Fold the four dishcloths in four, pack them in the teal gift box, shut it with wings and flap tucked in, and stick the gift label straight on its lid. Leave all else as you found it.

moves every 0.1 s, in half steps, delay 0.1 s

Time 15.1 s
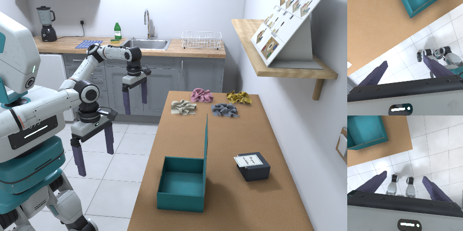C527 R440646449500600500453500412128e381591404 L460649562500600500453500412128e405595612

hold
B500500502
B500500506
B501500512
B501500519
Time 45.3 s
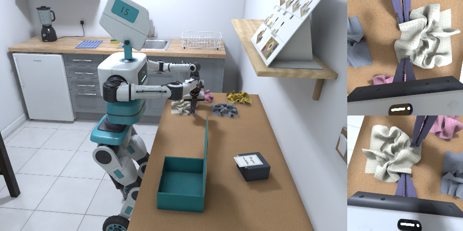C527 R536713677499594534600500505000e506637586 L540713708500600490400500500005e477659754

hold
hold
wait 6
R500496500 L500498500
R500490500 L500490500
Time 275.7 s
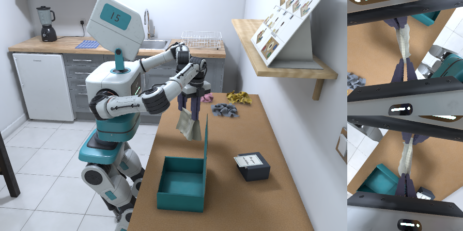C527 R531656548500600500586500550004e490604487 L516656574500600500414500449010e512601648

hold
hold
hold
hold
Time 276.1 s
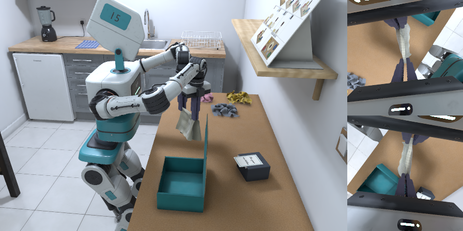C527 R531656548500600500586500550004e490604487 L516656574500600500414500449010e512601648

hold
hold
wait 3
B500500497
B498500488
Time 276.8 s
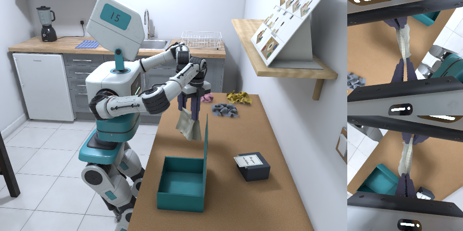C527 R531656548500600500586500550004e490604487 L516656574500600500414500449010e512601648

B496500474
B495500461
R499500497 L499498497 B494500450
R499500497 B492500441
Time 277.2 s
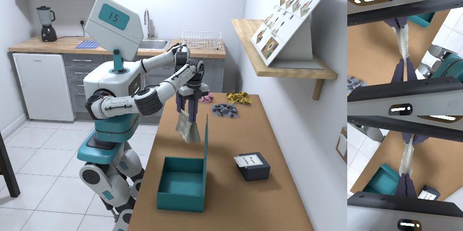C527 R526656541500600500590500544004e481604483 L513656567500600500410500456010e515601641

L498500499 B491501434
B490501429
B490501426
B490501426
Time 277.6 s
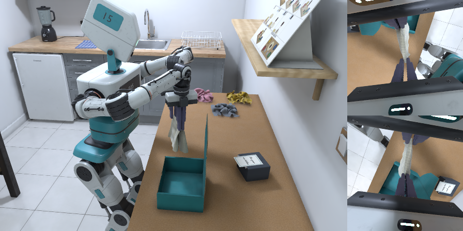C527 R511656522500600500597500526004e456604474 L504656550500600500403500474010e520601623

B491501429
R500500500 L500500500 B492500435
B492500442
B493500452
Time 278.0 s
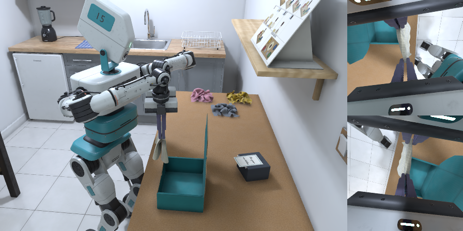C527 R491656505500600500600500504004e426604470 L490656534500600500400500495010e521601601

B495500463
B497500476
R502500501 L503500502 B499500489
R503500502
